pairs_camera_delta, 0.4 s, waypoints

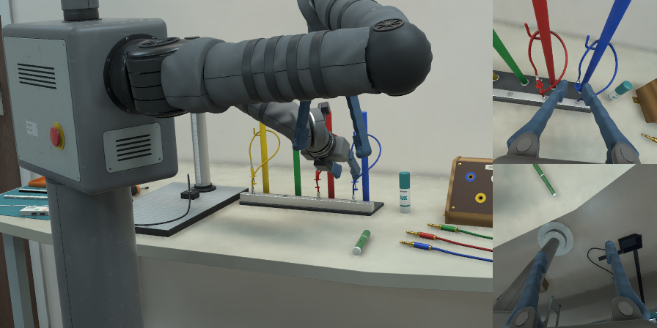R 150 -30 1455, 6 97 22, 74 10 -66, 124. L 234 16 1932, 43 36 83, 88 5 -48, 30. Camera 559, -6 -97 -22

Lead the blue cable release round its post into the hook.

L: position x=-11 y=-5 z=-21 rotation rx=-3.8 ry=-0.3 rz=+2.2
